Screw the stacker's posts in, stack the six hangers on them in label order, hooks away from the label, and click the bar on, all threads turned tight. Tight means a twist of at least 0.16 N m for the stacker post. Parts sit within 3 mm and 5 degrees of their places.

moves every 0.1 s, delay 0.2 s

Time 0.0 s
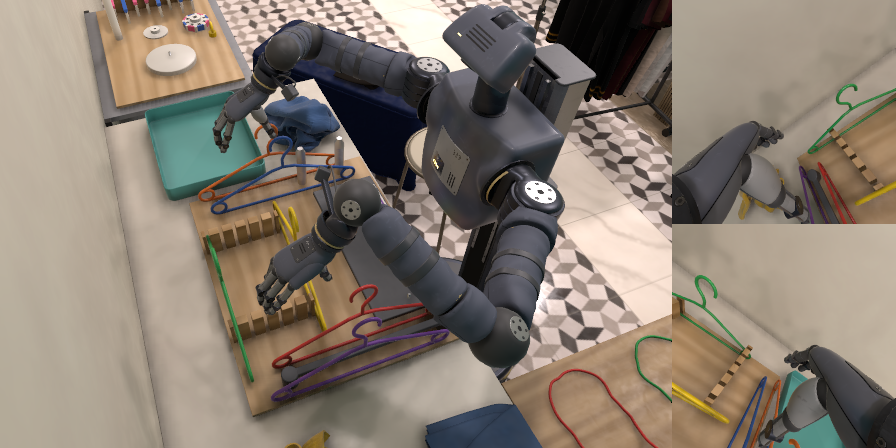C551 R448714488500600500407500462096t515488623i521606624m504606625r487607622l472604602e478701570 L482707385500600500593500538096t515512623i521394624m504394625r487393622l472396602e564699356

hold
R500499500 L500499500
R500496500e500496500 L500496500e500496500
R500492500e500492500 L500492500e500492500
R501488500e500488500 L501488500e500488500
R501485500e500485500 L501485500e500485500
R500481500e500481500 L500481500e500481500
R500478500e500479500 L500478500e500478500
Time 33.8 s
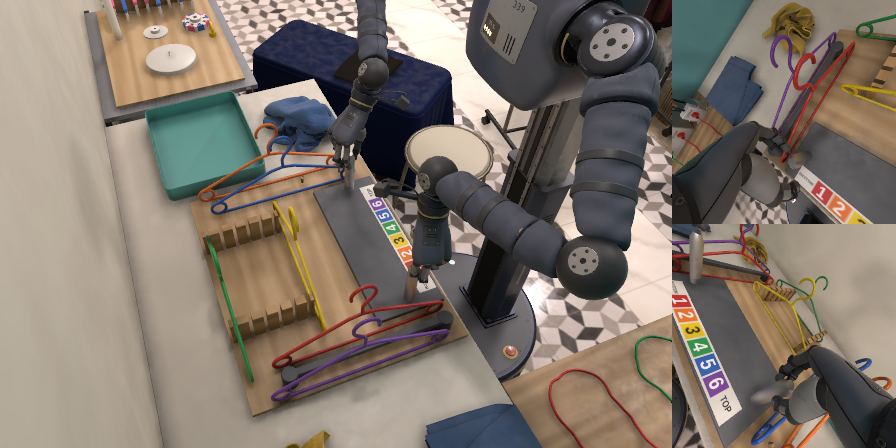C551 R507745505500600500438500421018t515531624i524564625m506564625r490542556l478541551e522664599 L541736421501593537502463593044t515482625i524424626m507424626r490460566l478461560e592666367

R500503500500503500500
R500501500500510500500
R500500500500516500500
R500500500500519500500
R500500500500519500500
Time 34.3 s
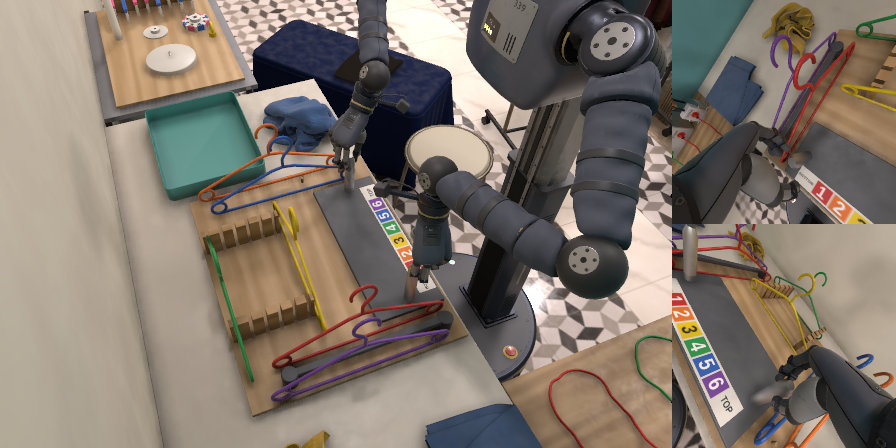C551 R507747505500600500436500424018t515531624i524564625m506563625r490542556l478541551e522666598 L541736421501593537502463593044t515482625i524424626m507424626r490460566l478461560e592666367

R500500500500519500500
R500500500500516500500
R500500500500509500500
Rt503521493i498489496m500491496r500501500
hold
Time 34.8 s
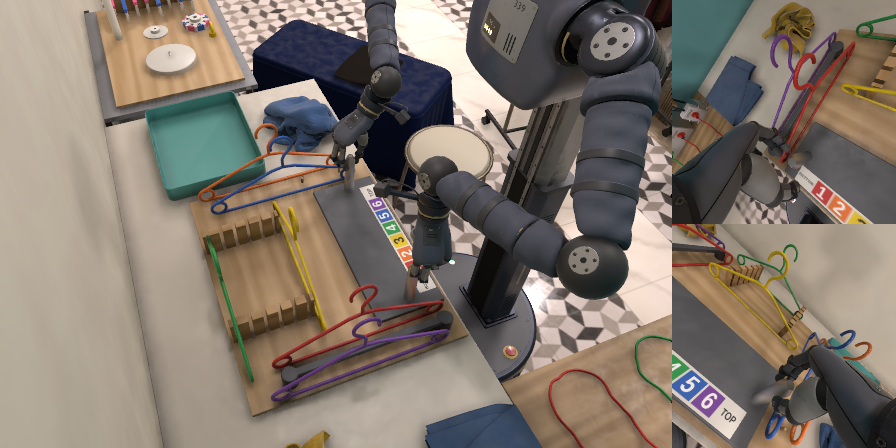C551 R507747505501600499413500451018t515531624i524564625m506564625r490542556l478541551e527673595 L541736421501593537502463593044t515482625i524424626m507424626r490460566l478461560e592666367

hold
Rt502513496i498493498m500494498 L500505500t500499500i500501500m500501500
R499501500500499500500t500502500i500499500m500499500 L500511500
R499501500500498500500t500499500i500501500m500501500 L501513500
R500500500501497499500t500498500i500503500m500503500 L500513500
R499501500503489496500t500497500i500504500m500504500 L499513500
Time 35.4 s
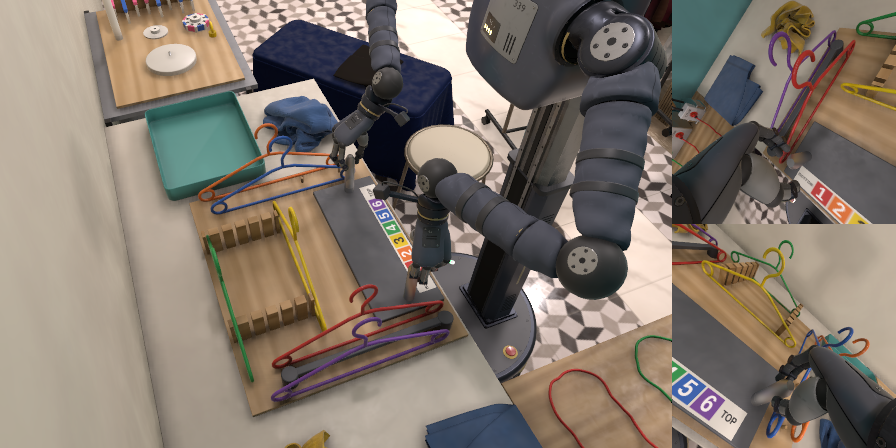C551 R507747505500600499412500453019t515530624i524564625m507564625r490543556l478541551e527674595 L541738422501593537502463593042t515482625i524424626m507424626r490460566l478461560e592667368

R499501499506478492500t500494500i500506500m500506500r500499501l500499501e479482500 L500513500
R499500498508465491500m500506500r500499502l501498503 L500512500
R499499498509455492500m500504500r500497504l500498505 L499511500
R500499498510450494500m500501500r500498506 L500507500
R500499497511448496500t500499500r500500504l500500502 L501503500
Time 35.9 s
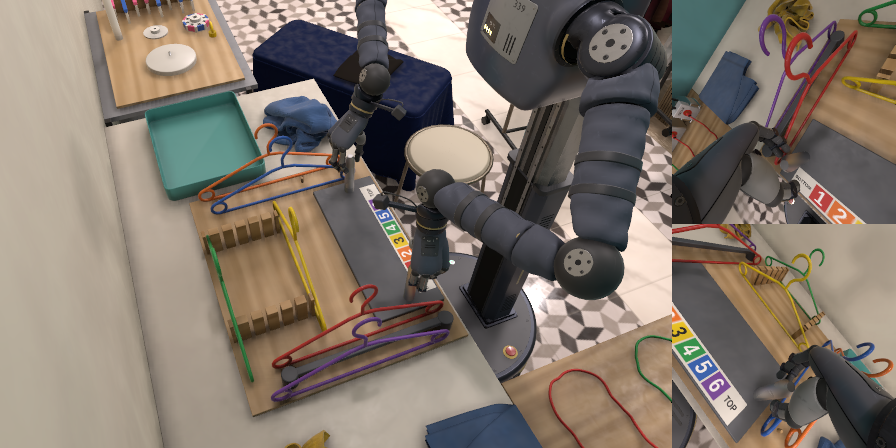C551 R507748505508599509431512428032t515524624i524570625m507571625r490542557l478540552e519667594 L542745421501593537502463593042t515481625i524425626m507424626r490460566l478461560e593670369

R501500497512447498500r500500503l501500502
R502500498512447500500r500500502e469487467 L500500499
R504500499509447501500r500499503
R503500500505447501500r500500502l500500502
R503500502502447501500r500500502
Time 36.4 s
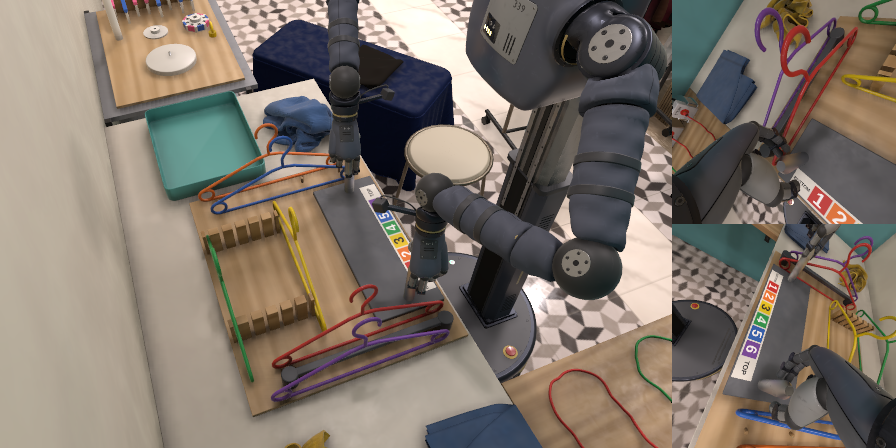C551 R507747505493594532516533407034t515522624i524571625m507572625r490540563l479539557e503658582 L541747422501593537502463593042t515481625i524425626m507424626r490460566l478461560e593670370

R503500503501447500500l500500502
R502500503500447500500
R501500503500447500500e489491482
R500500503500448500500
R500499503500448500500
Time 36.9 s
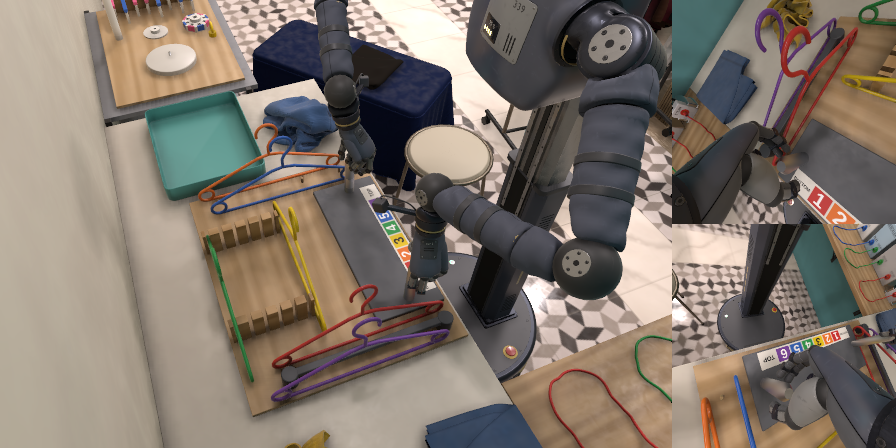C551 R507747505466593515584538462034t515522624i524571625m507572625r490540566l478539559e496654572 L541746421501593537502463593042t515481625i524425626m507424626r490460566l478461560e593670370

R500500503500447500500
R499500503500447500500
R498500502501447500500e492491482
R497500502501449500500t500503500i500497500m500497500 Lt500496500i500504500m500504500
R498500501500462500500t500511500i500489500m500489500 L500501500t500488500i500513500m500512500
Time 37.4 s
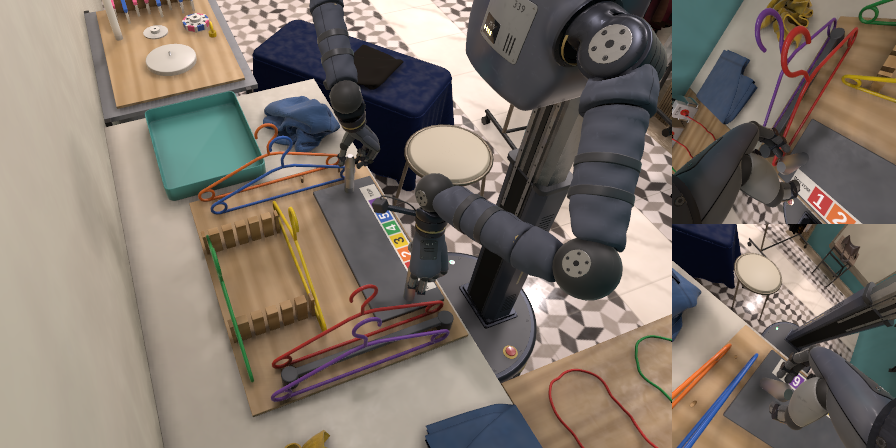C551 R507747506468593480579538548034t515522624i524571625m507572625r490540566l479539560e491650564 L541747421501593537502463593042t515481625i524425626m507424626r490460566l478461560e593670370

R499500500500477500500t500505500i499498500m500498500 L500502500t500488500i500513500m500513500
R500500500500490500500t501500500i499498500m500498500 Lt500497499i500503499m500503499
R500500500500497500500t500505499i499497500m500497499 Lt500496498i499502498m500501498r500500499l501500499
Rt500512497i499492499m500493498r500500498l500500498 Lt501488496i499505498m499503497r500500497l501500497
Rt501519495i499490498m499491497r500500497l501500497 Lt501487496i499507498m499505498
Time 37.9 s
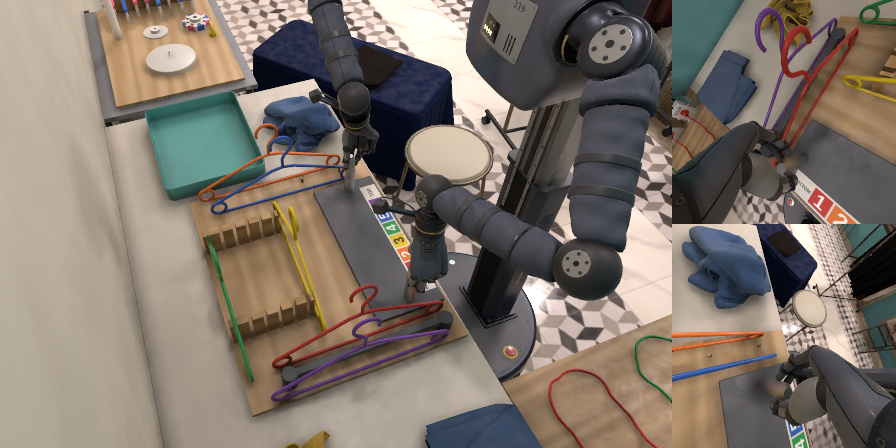C551 R507747505484593466539538584026t515526625i523567625m507568625r490540566l479539560e489647559 L541747421501593537501463593024t515473625i524433626m507434626r490460566l478461560e593670370

Rt501520494i499491497m499490496 Li499508498m500506498r500500497l501500497
Ri499490497m499489496r500500497l501501497 Lt501488497i499509498m500508498r500500497l500500498
Rt501517495i499492497m500490496r500500497 Lr500500497l500500498
Rt500513496i499494498m500492497r500500497l500500498 L501499501t501487497r500500497l500500498
Rr500500497l500500498 Lt501485496i499509498m500508497r500500497l500499498
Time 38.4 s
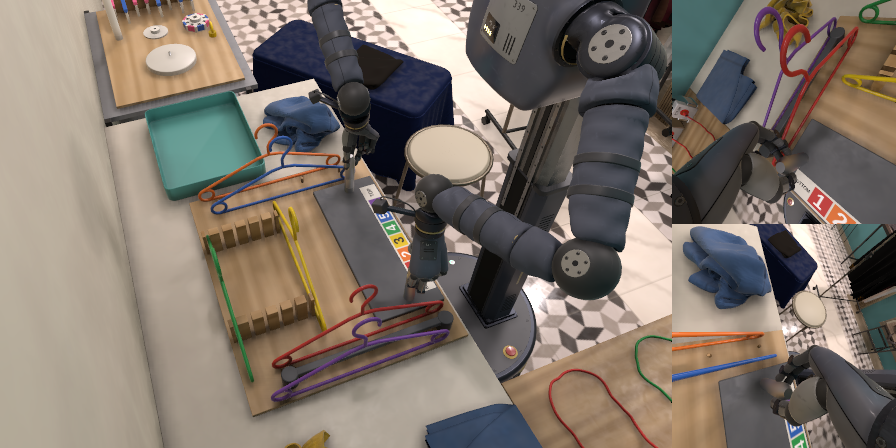C551 R507747506484593466539537584022t515528624i524564626m506566625r490540563l479539556e489647559 L541747421501593537502463593023t515471623i524433625m506433625r490460562l479460556e593671370

Rl500500498 Ll500499498
Rr500501497l500501498 Lr500499497l500499498
Ll500499498
R501500500500510500500 L500500501501510500500
R502499499499532500500r499501499l500501499 L498500502501532500500i498510497r499499499l500499499e497488493
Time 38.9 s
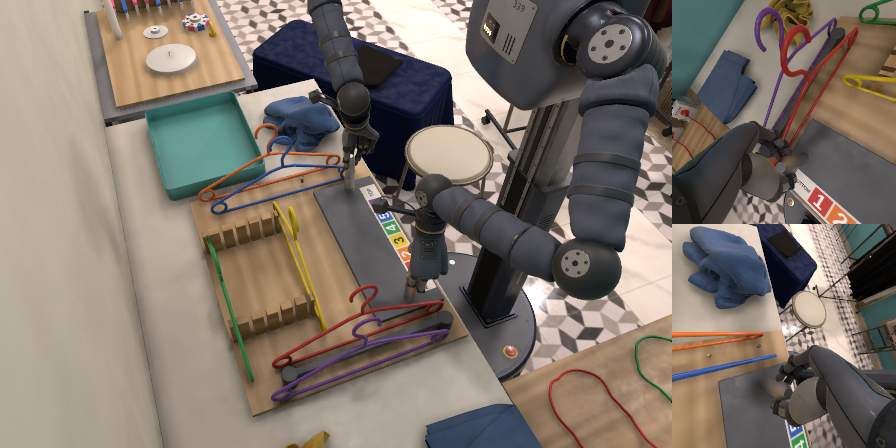C551 R507747506485593466539537584022t515528624i523564625m506566625r490540559l479540553e489647559 L541747421501593537502463593022t515470624i524433625m506433625r490460558l479459553e593671370

R503499498499549501500t501515496i499493498m500491497r499501499e505507513 L497500502501550500500
R503500497499556501500t501516496i499492498l500501499 L497500503501556500500
R502500497499557500500t501517496m499490497r500501499 L498500504501557500500r500498499e497481491
R501499497499556500500t501519494i499491497m499489496 L498500505501558500500e495481492
R500500497500556501500r500501499 L499500506501558500500e493481493
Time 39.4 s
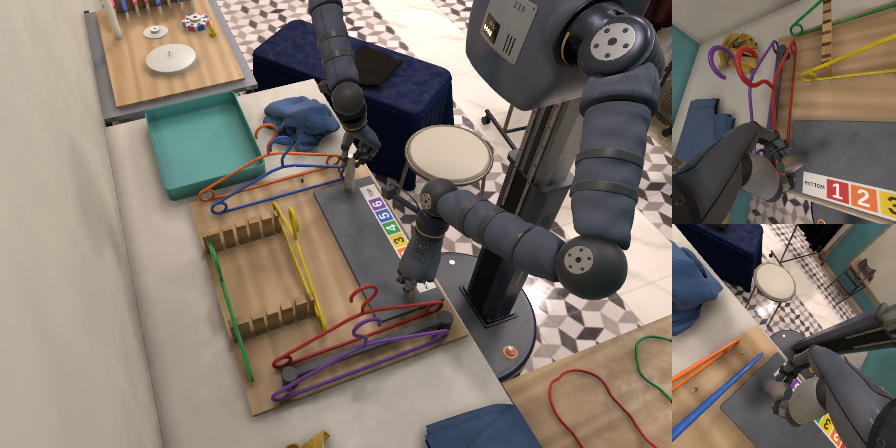C551 R507747505470593478575537555022t515528624i524564625m507566625r490542557l478542552e491650563 L541747421519593532546463581022t515470624i524433625m506433625r490458556l478458551e592665366

R499500496500556501500 L500500506501558500500e491482494
R498500497500556501500 L501500507501557499500e487482496
R497500497499556501500 L502500507501557499500e483481498
R497500498500557501500 L503500507501558499500e479480500
R496500499500557501500 L504500506501558499500t504485496e475478502
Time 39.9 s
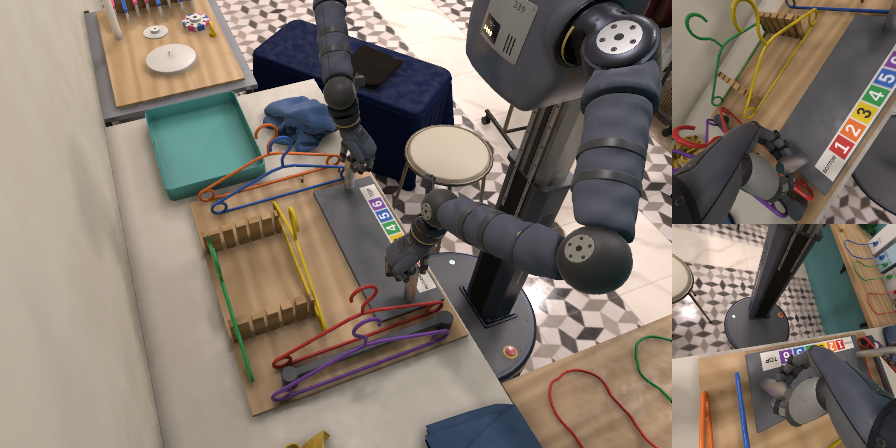C551 R508747505468593519581537455022t515528624i524563625m506567625r490543556l478542551e496654572 L541747421537593496592463493022t514470624i524434625m506433625r490457556l478458551e587655363

R496500500501556501500t502516496i498493498m500490497 L504500506501557499500e471478505
R496500501501556501500t502514496i499494498m500491497 L505500505501557499500e468477508
R496500502501556501500t501513497 L506499504500557499500e466478512
R496500503501555501500t501515496i499493498 L506499503500556499500e468481514
R497500503501555501500m499491497 L506499502500555499500e480491510
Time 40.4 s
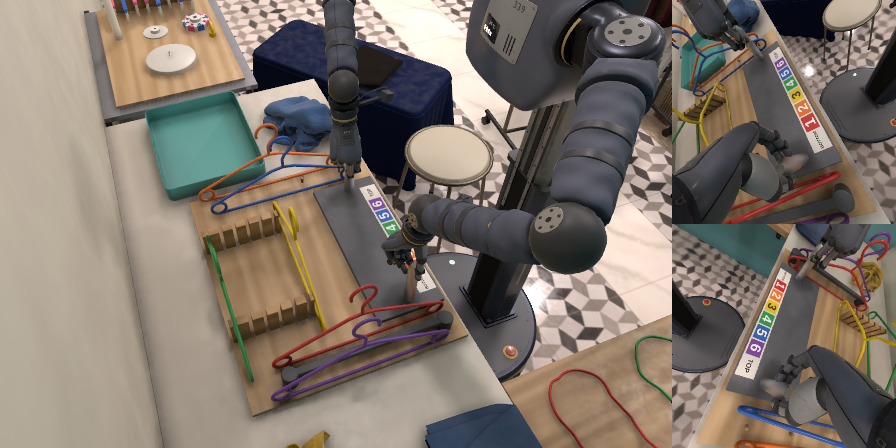C551 R507747505500593537503537407022t515528624i524564625m507567625r490543556l478542551e502659581 L541747422516593466540462417022t513471624i524435625m506434625r490457556l478458551e574644365

R497500504501556501500t501516495m499490496 L506499501500555499500e497509504
R498500504501557500500t501518495i498492498m499489497 L506500501500557499500e508521500
R499500504501557500500t501519494i498491497m499489496 L506500499500557499500t503483495i499507498m500506498e502516503
R500500505501557500500t500517495i498492498 L505499499500557499500e496509505
R500500505501556499500t500513496i499494498m499492497 L504499498499558500500e492503506
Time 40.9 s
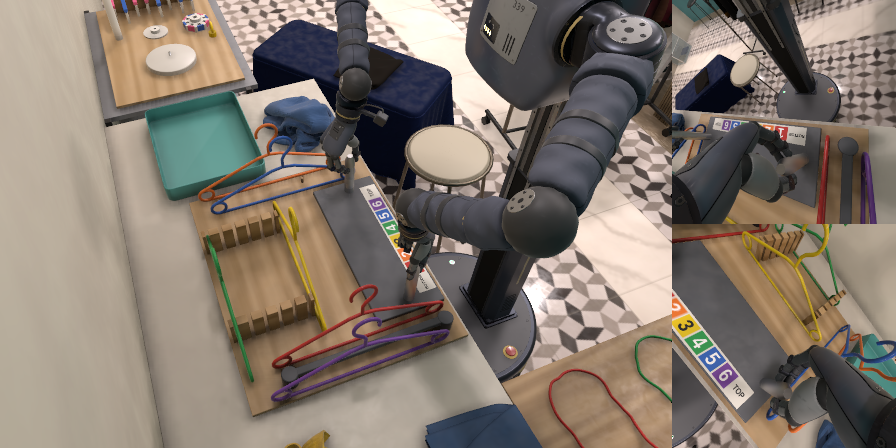C551 R507747505531593520422537449022t516528624i524564625m507566625r490543556l478542551e510667585 L541747422479593468450462422022t515472624i524435625m506435624r490457556l478458551e568643368

R501500505500556499500t500514496m500491497 L503500498499558500500e494504505
R502500505500557499500m500492497 L503500497499557500500
R503499504500550499500t500509498i499497499m500495498 L502499497500550500500t500489497i499504499m500503499e498504503
R502499503501533499500t500502500i499500500m499499500 L501499499500534499500t499498500i500501500m500501500
R502500501501516499500t500499500i500501500m499501500 L501500500499517500500t499501500i500499500m500499500
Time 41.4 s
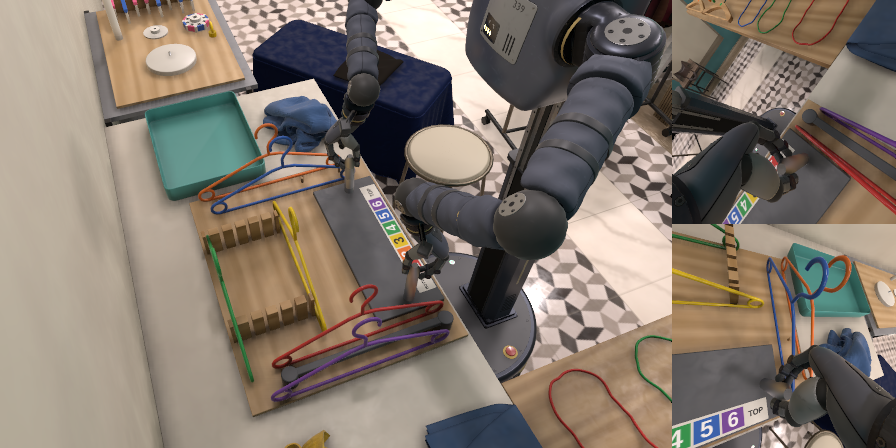C551 R506748505533593483417537541022t515527624i524563625m507566625r490543556l478542551e517676582 L542747422462592502408462503022t517472624i524435625m506435624r490457556l478458551e565646371

R501500501500506500500t500498500i500503500m500503500 L501500500499507500500t499503500i500498500m500497500
Rt501497500i500504500m500505500 Lt499503500i500497500m500495500
Rt500495500i500506500m500505500r500499501l500499501 Lt500503500i500496500m500495500
Rr500497503l500500503 Li500498500
Rt500498500r500498506l500499504 Lt499502500i500499500r500501502l500501501
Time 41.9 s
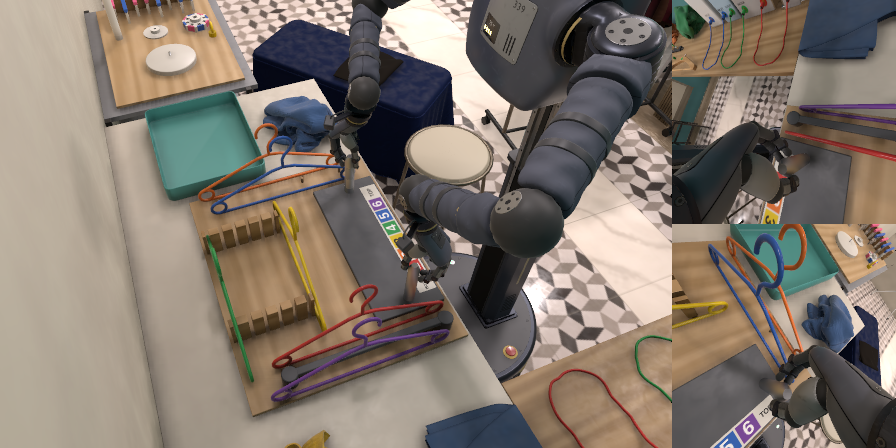C551 R507748506526593474434537566028t515524625i524567625m506569625r490543556l478542551e519680581 L542747422465593514413463533028t517476625i524432625m506433624r490457556l478458551e564646371

Rr500499504l501497504 Li500499500m500499500r500502506l501502505
R501499499t500501500r500500503l501498505 L499500499m500499501r500501504l500501503
Rr500500502 Lr500503504l501501505
Rr500500502 Li500499500r500502504l501501504
Rr500500502l500500502
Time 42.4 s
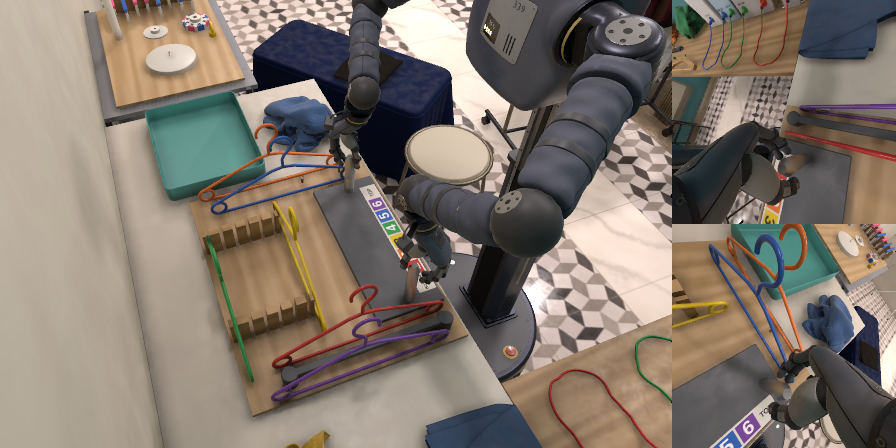C551 R507747506526593474434537565035t515521625i524571625m506572625r490540561l478539556e519680581 L542747422465593513413463533034t516478625i524429625m506429625r490458560l478460555e564646371

Rr500500502 Lt499500500l500500502
R500500500500499500500r500500502 L500500500500499500500r500500502l500500501
R500500499500491500500r500500502 L501500500500490500500
R499500499500479500500 L501500501500479500500
R499500498500463499500 L501500503500463501500r500499501
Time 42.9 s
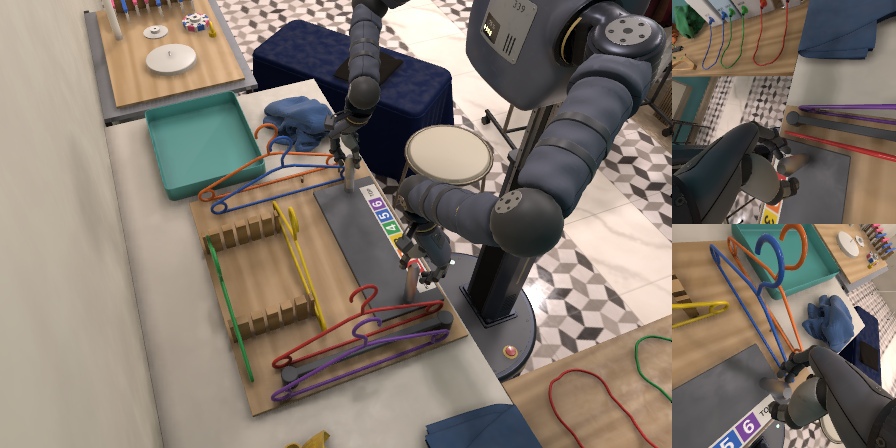C551 R507747505527593474434537565035t515522625i524571625m506572625r490540565l478539560e519680581 L542747422465593513413463533035t515478625i524428625m506429625r490460564l478461559e564646371

R499500497500450500500e487480508 L500500504500450501500
R499500497500443500500 L499500504500443500500
R500499497500441500500 L499499503500442500500
R501499496500441500500 L499500503500442500500
R502500497500441500500e486481502 L498500502501441500500
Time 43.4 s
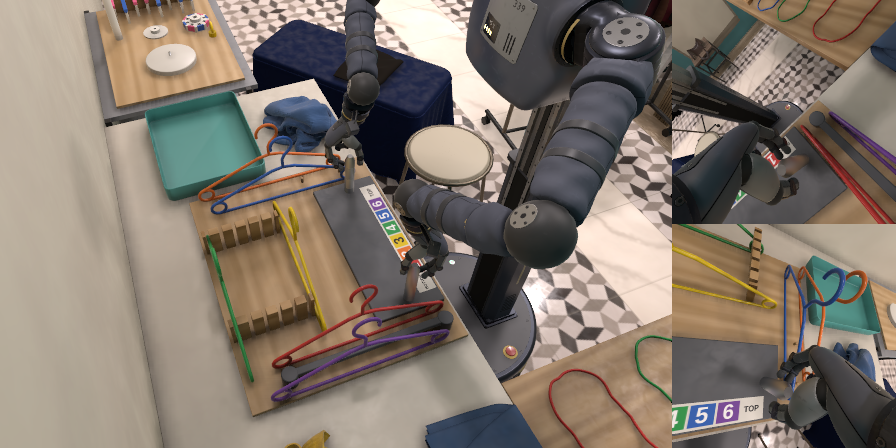C551 R507748505538593498408538506035t515522625i524571625m506572625r490540566l478539560e514673583 L542747422465593486413462468035t515478625i524428625m506429625r490460566l479461559e570650369

R502500497500442500500 L497500502501441501500
R502500498500442500500 L497500501500442501500e520505494
R503500499500441500500 L497500500500442500500
R503500499500441500500 L496500499500441500500
R504500500500441499500 L497500499500441500500
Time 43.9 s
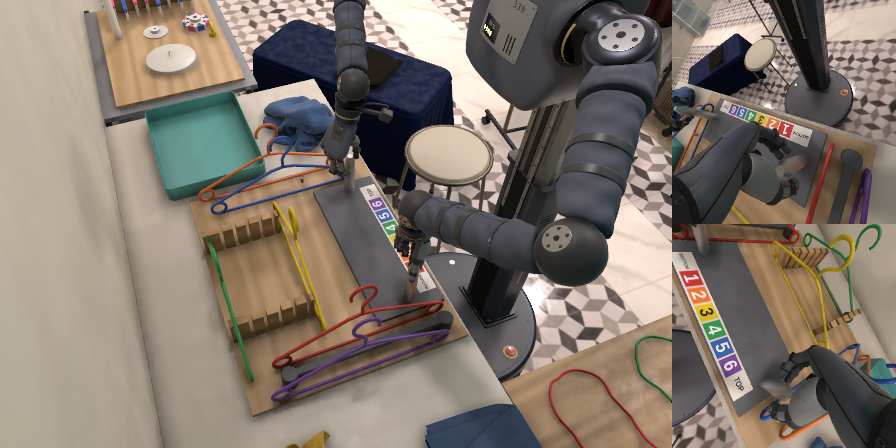C551 R507747505520593532451538422035t515522625i524571625m506572625r490540566l478539560e507664584 L541747422495593463487462408035t515478625i524428625m506429625r490460566l479461559e581655365

R504499501500441499500 L498499499500441500500
R503499501499441500500e483485483 L498500498500441500500
R503500502500441500500 L498500498500441500500
R502500503500441500500 L499500497500441500500e516514504
R502500503500441500500 L500500497500441500500
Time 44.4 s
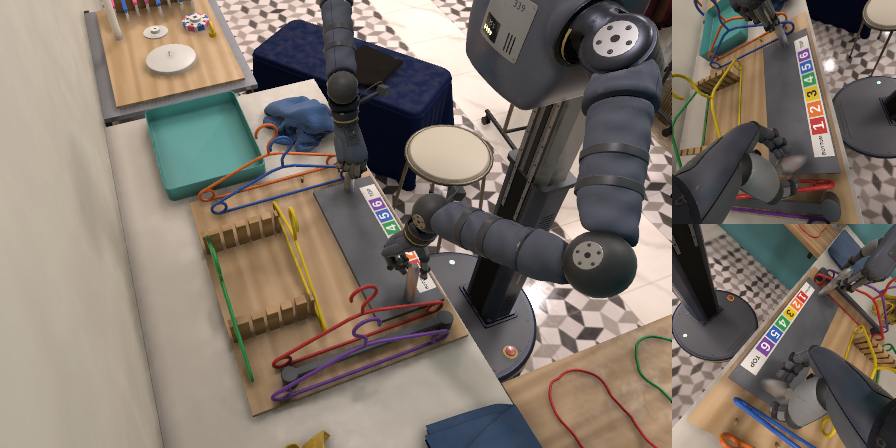C551 R507747505485593535537538415035t515522625i524571625m506572625r490540566l478539560e499656577 L541747422528592475568462438035t515478625i524428625m506429625r490460566l479461559e593661364

R501500504500441500500 L500500496500441500500
R501500504500441499500 L501500497500441500500e508517509
R499500503500441500500 L502500497499441500500
R498500503500441500500 L502500498499441500500
R498500503501441500500e491490481 L502500499500441500500e503520514
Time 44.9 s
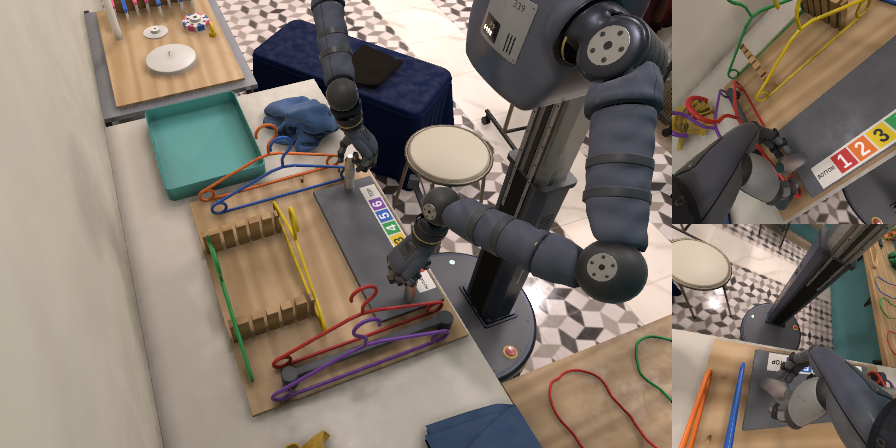C551 R508747505462593498593538503035t515522625i524571625m506572625r490540566l478539560e493651567 L541747421534592517583462540035t515478625i524428625m506429625r490460566l479461559e600669368

R498500502501443500500t500503500i500498500m500497500 L503500499500443500500t500496500i500502500m500503500
R498500501500456500500t500511500i500490500m500489500 L503500500500456500500t500489500i500510500m500511500
R499500501500474500500t500505499i499499500m500498499 L502500501500473500500t500496499i500501500m500502499
R500500501500488500500t500502500i500499500m500498500 L500500500500488500500t501491497i499503499m500503498r500500498l500500499
Rt500505499i499498500m500497499 L500500501t502486495i499505498m500505497r500500497l501500497
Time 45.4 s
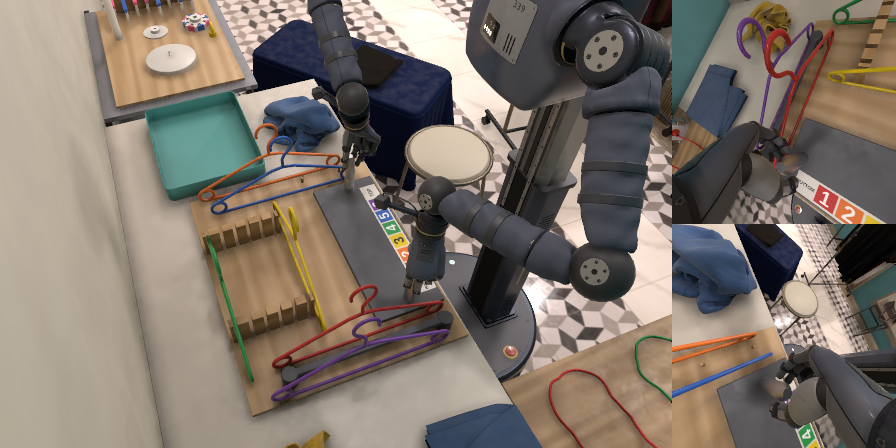C551 R507747505481593467547538579028t515525625i524568625m506568626r490540566l478539560e489647559 L541747421504593538511462592028t515474625i524431625m506432626r490460566l479461559e603679375

Rt500513497i499493499m500492498r500501498l501500498 Lt502484495i499508498m500508497
Rt501519495i499490498m500490497r500500497 Li499508498r500500497l501499497
Rt501520493m500490496r500500497l501500497 L500500500500500500500m500509497r500500497
R500499500t501520494r500500497 Ll500500498
Rr500500497l501500497 Lr500500497l500500498
